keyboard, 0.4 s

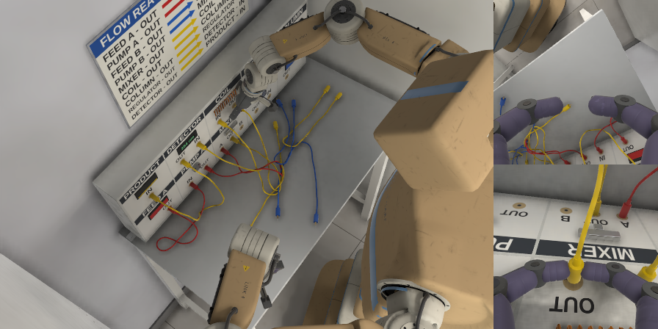R -125 1220 890, -32 92 20, -55 -1 -83, 8, tips 0 -13 130, 0 11 130. L -76 1158 362, -5 99 13, -94 0 -33, 22, tips 0 20 130, 0 -19 131. Base. Camera 1390, -7 86 50, 100 9 0

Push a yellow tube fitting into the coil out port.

R> a5 w4 x8 thumb 0 1 -2 index 0 -3 -3
